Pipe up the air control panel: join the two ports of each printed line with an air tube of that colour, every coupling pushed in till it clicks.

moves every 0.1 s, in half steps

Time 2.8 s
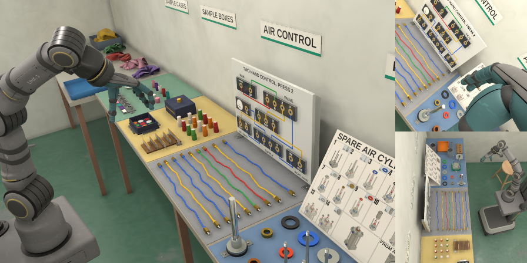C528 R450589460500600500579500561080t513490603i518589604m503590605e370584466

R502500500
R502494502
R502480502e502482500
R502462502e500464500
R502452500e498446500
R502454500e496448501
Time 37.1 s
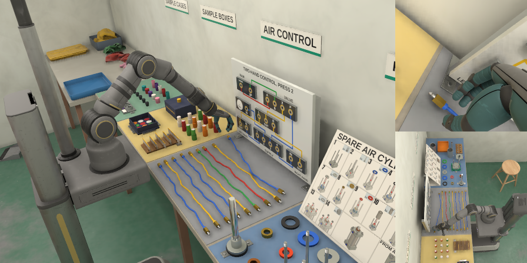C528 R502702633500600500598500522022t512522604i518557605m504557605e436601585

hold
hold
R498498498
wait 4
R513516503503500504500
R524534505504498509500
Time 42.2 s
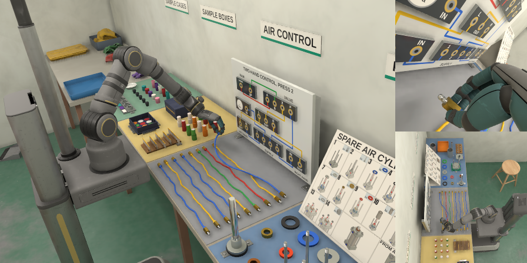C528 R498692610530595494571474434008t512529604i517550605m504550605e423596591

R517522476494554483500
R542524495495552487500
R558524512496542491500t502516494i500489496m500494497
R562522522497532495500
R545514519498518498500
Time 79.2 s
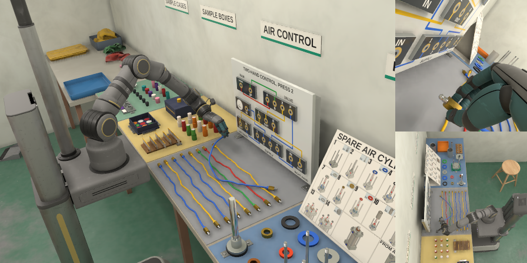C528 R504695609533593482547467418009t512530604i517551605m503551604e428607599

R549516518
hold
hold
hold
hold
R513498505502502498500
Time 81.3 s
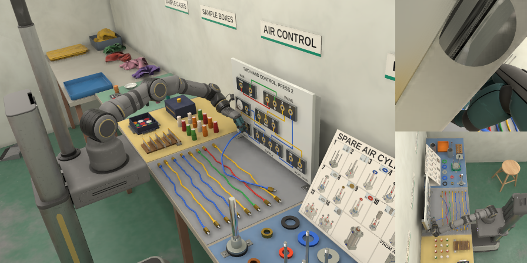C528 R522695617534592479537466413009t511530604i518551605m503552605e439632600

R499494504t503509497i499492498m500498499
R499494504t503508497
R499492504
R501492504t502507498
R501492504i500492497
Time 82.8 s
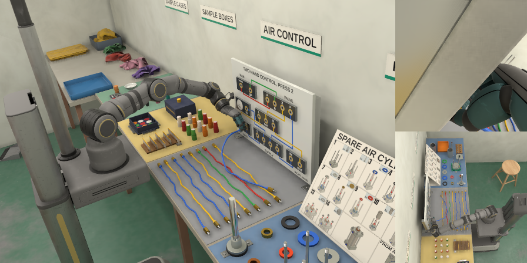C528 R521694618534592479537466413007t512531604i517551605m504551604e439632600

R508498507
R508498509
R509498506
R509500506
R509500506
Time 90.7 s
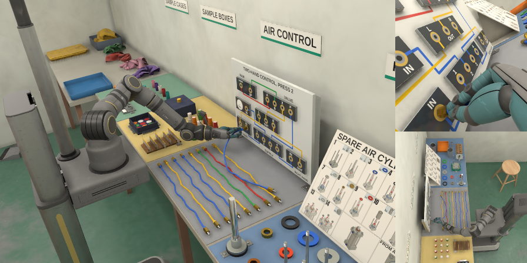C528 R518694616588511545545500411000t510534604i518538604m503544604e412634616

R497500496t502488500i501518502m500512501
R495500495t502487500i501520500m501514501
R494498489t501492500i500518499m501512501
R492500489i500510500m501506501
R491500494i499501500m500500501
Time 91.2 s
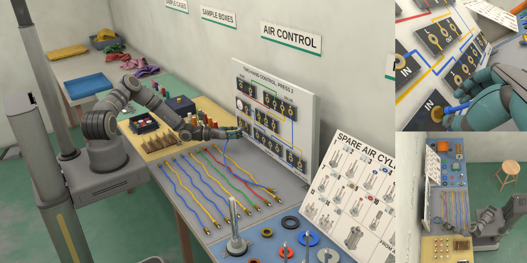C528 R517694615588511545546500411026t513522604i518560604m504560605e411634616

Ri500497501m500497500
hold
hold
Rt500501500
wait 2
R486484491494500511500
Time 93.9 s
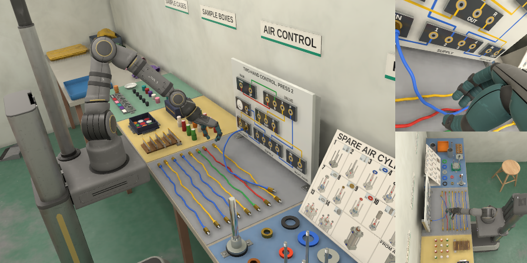C528 R491683585504599513595500468022t513522604i518557605m504557605e405585585

R500500500
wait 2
B500496500
B499484499
B498468497
B498452496
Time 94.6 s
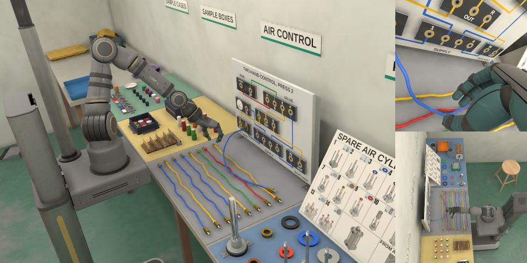C528 R493683581505599512595500468022t513522604i518557605m504557605e407585580

B497444495
B497443495
B497450495
B499462497
B499479498
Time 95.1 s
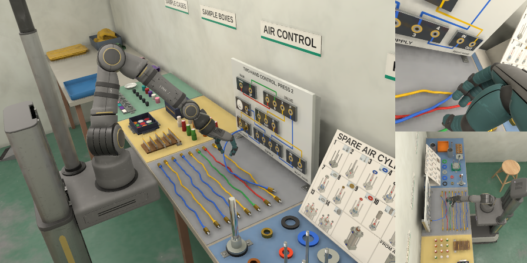C528 R504683555505599513594500466022t513522604i518557605m504557605e418585557

hold
hold
hold
hold
hold
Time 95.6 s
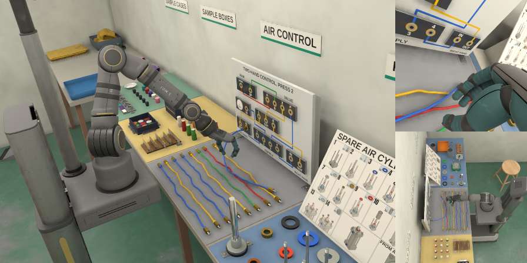C528 R505683554505599513594500466022t513522604i518557605m504557605e419585555

hold
hold
R509506484498486500500
R518512470494470501500
R524514460492460502500
R528512459492458500500
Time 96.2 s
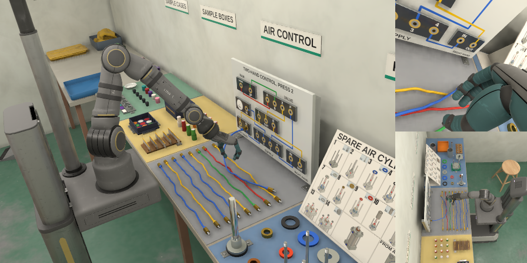C528 R507685550503599510597500477022t513522604i518557605m504557605e425583548

R527510462494460499500
R527510462494460499500
R527510462494460499500
R527510462494460499500
R525512464494460499500
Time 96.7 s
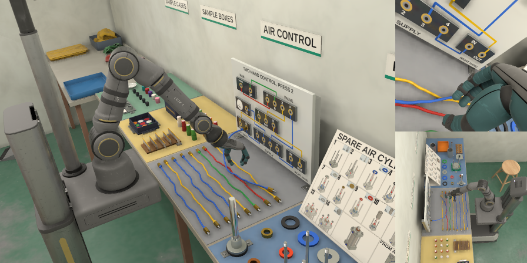C528 R512687543501600505600499506022t513522604i518557605m504557605e435582530

R531518465494456501500
R538522465494450501500
R550528467496442501500
R564530474498436498500
R580532481499432496500e553650315
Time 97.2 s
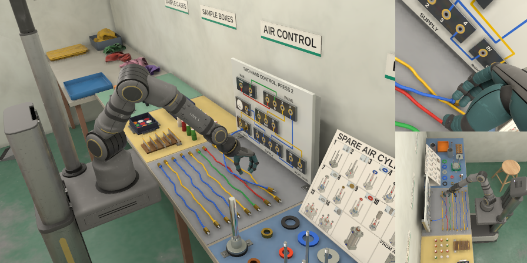C528 R520693536498600500591502542022t513522604i518557605m504557605e445591502

R591536493499432496500
R592540499502436498500
R579540506502446498500
R559534506502458500500
R532522506
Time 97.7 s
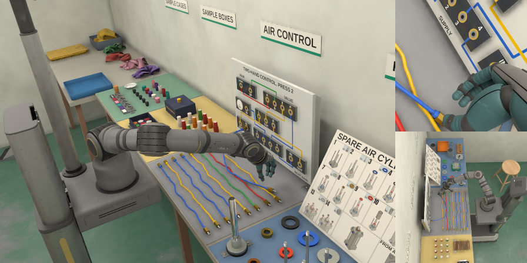C528 R536700536500600500566500575022t513522604i518557605m504557605e456624482

R513510503500488500500
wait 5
R500500502
hold
hold
hold
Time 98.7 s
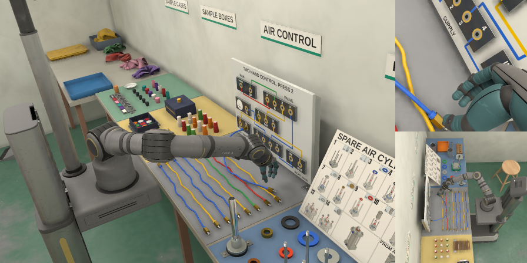C528 R538702536500600500562500579022t513522604i518557605m504557605e458627483

R500512500502500502500
R502524498503500504500t500504499i500497499m500498499
R501536496504500507500t500501500i500498500m500498500
R503538493504500507500t500502500m500499500
R501540496t500505499i500497500m500498500
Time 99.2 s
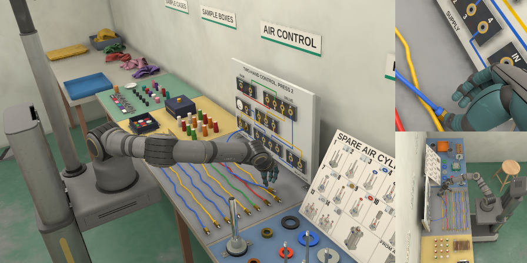C528 R538707535496600502562501579018t513524604i518555605m504555605e459631483

R502538498t500500501i500500501m499500500
R508528509t500502500i500498500m500499500
R514518518t500497501i500501500m500501500
R517508523
R517506521
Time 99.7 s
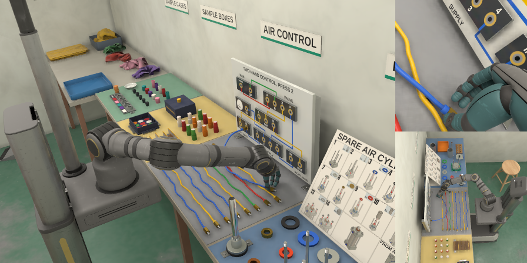C528 R540712538496600502562501579019t513523605i518554605m504555605e461635485

R509514512
R503522504t500501500
R498520498
hold
Rt500502500
Rm500499501
Rt500502500
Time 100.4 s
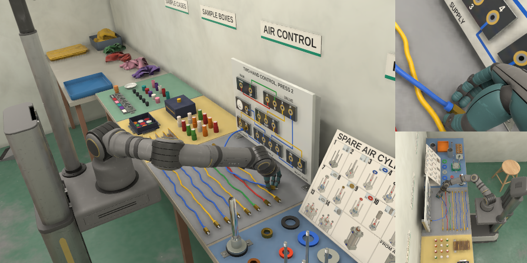C528 R541713539496600502562501579019t513523605i518554605m504556605e462637487

hold
R500512498t500506499i500496500m500495500
R502512498
Ri500496500
Rt500506500i500497500m500495500
hold
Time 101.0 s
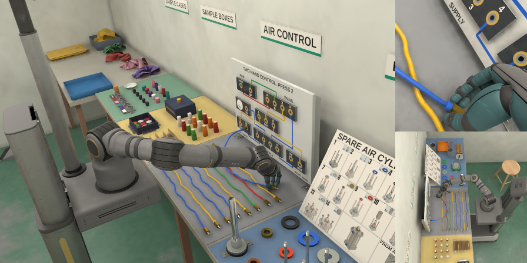C528 R541713539496600502562500579015t513524605i518551605m504554605e462637487

Rt500501500i499500500m500495500
Rt500506498i500497499m500499499
Rt500513495i499492497m500497498
R502500500t501520493i500488496m500496498
Rt501520493i499488496m500495499
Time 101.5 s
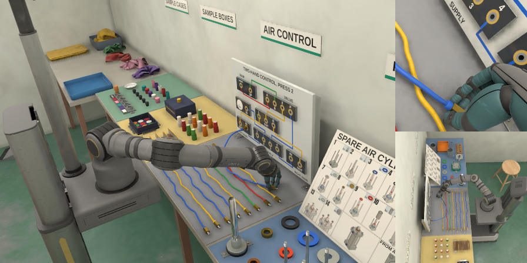C528 R541713538496600502562501579012t514526604i518549605m504552604e462637487

Rm500496499
hold
Ri499489495m500496498
Rt502517494
Rt501508498i500495498m500498499
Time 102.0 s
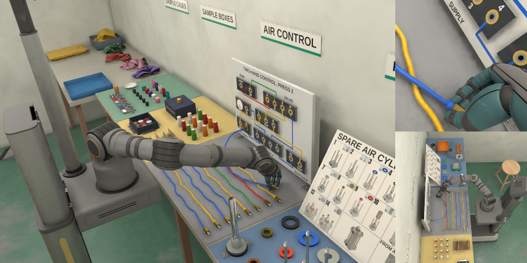C528 R541713539496600502562501579009t513528604i517549605m504551604e463637487

Rt500500499i501500500m500501500
Rt500499500i501501501
Rt500499499i500502500m500502500
Rt500499500i500502500m500503500
Rt500497500i500504500m500504500
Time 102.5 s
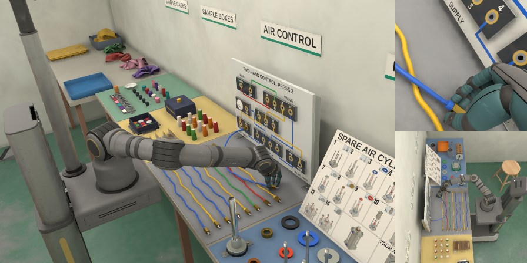C528 R541713539496600502562501579014t513525604i517551605m503553604e463637487

Rm500503500
Ri500505500
Rm500501501
hold
hold
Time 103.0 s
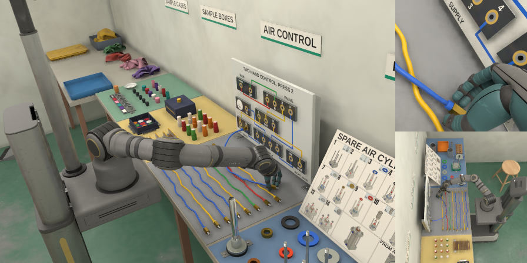C528 R541713539496600502562501579021t512523604i517557605m503556605e463637487

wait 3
R500496500m500501500
R498486498
R498472498
R498456498
R500448498
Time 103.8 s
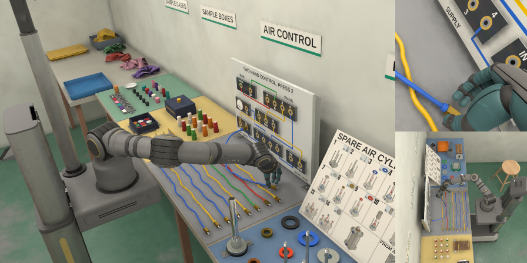C528 R541709538496600502562501579021t512523604i517557605m503557605e462634486

R500446500
R500458500
hold
hold
hold
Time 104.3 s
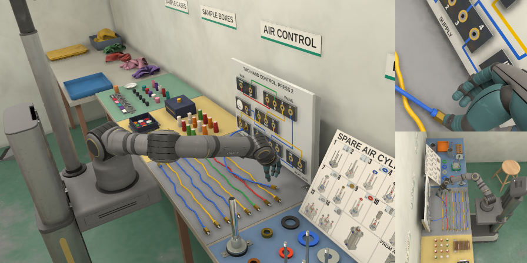C528 R541702538496600502562501579021t512523604i517557605m503557605e461630486

hold
R505514503498488500500
R509532506498480502500
R510550508496476503500
R505558505498480502500
R501554504498486500500
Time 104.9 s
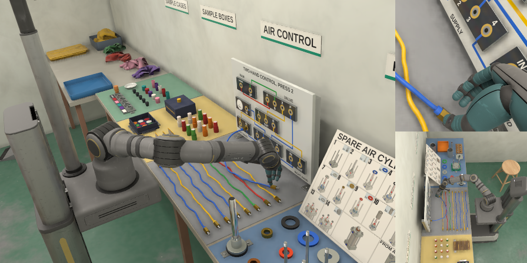C528 R542707539495600501554502584021t512523604i517557605m503557605e464637489

R500544500
R500526500
R500512500
hold
hold
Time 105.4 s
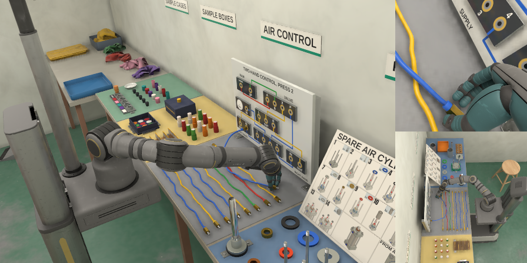C528 R542713539495600500550502587021t512522604i517556605m504556604e465640490

Rt500499500i500497500m500497501
Ri500496500
Rm500496500
Ri500495500m500496500
Ri500495500m500496500
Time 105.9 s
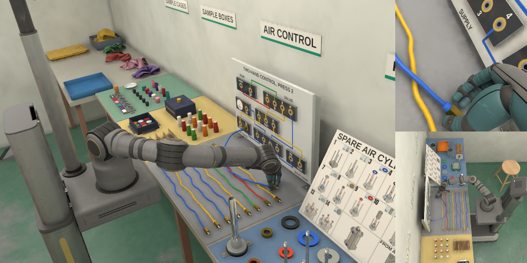C528 R542713540495600500550502587020t512521604i517554605m504553605e465640490

Ri500495500m500496500
Rt501504500i500497499m500501500
Rt501511498i500492497m500499499
Rt502518495i500487495m500496498
Rt502518494i500485495m500494498
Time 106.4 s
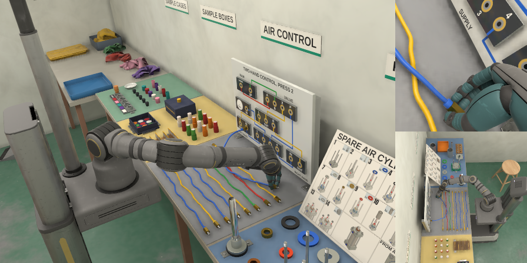C528 R542713540495600501550502587013t513526604i517553605m503551605e465640490

Ri500489496
Rt501514495
Rt501514495i499490497m500494498
Rt501515495
hold
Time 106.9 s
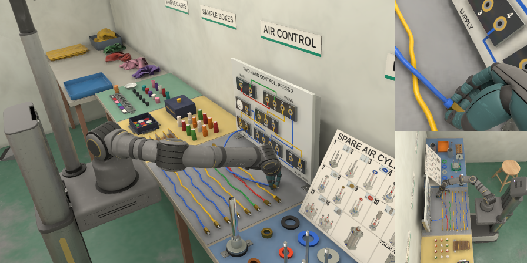C528 R542713539495600500550502587009t513528603i518549604m503550604e465640490

hold
R498484498
R493460506498496500500
R479436535497484496500t501516494i499489496m501494498e492464491
R461428567498468490500e493456495
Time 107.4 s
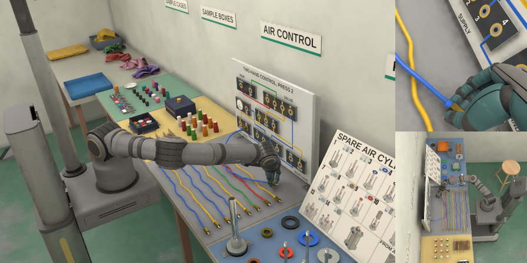C528 R541709540495600499548503588009t513527604i518549605m503549604e464637489

R443434596497454486500e496464499
R435444610496446482500
R431450617496442482500
R429454619498442480500
R429456621500442480500
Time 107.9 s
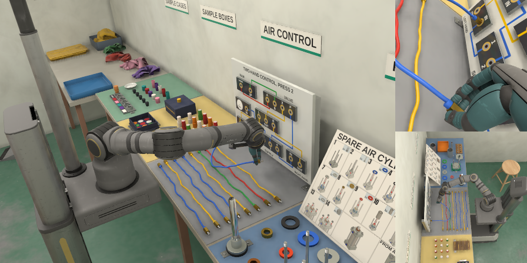C528 R529697562508600497514502599009t513527604i517549605m504549604e464630491

R429458619502442479500
R433460620502442481500
R443466618504442481500e522506544
R477476613505444483500e532526567
R512490604505448485500e539546586
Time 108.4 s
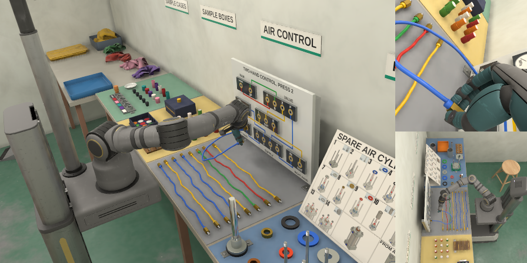C528 R517689586522597505474501597009t513527604i517549605m504549604e468628499

R544504581504460491500
R555512558503472495500
R543512530
hold
R507502503500498498500
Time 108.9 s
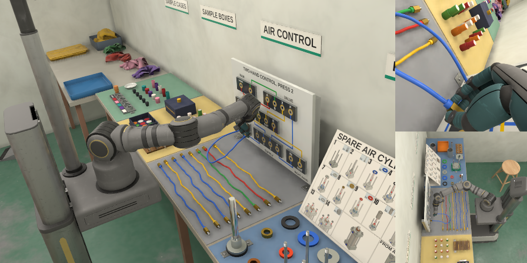C528 R525691598524596511455501589009t513527604i517549605m504549604e473636515

hold
hold
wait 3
R502498498
hold
hold
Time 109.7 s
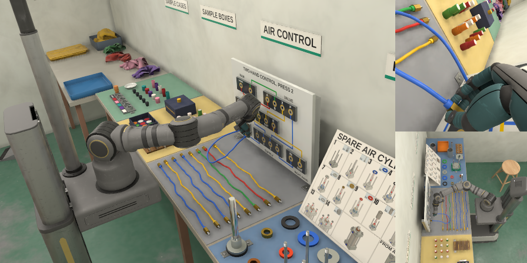C528 R525691598525596511455501589009t513527604i517549605m504549604e473636515

R500498498
hold
Rt502517494i500491497m500494497
hold
R504506499
R510518500502502500500
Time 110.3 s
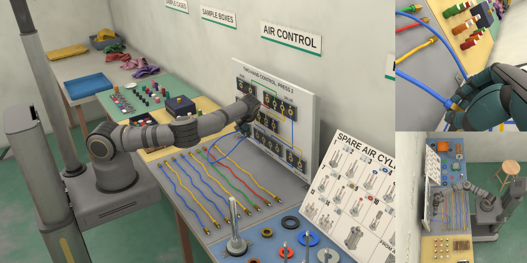C528 R525691598525596511455501589009t513527604i518549605m504549604e473636515

R516530501
R523534501502504500500
R526528505
R529516510502502500500
R524508509
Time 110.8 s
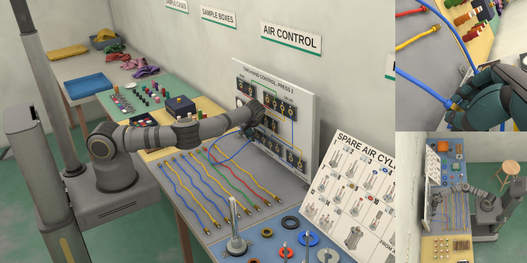C528 R530696599525596512457500590009t513527604i518549605m503549604e474640519

R516502507
hold
hold
hold
R502496500t501515495m500495498
R502494500t500513496i499493498m500496499
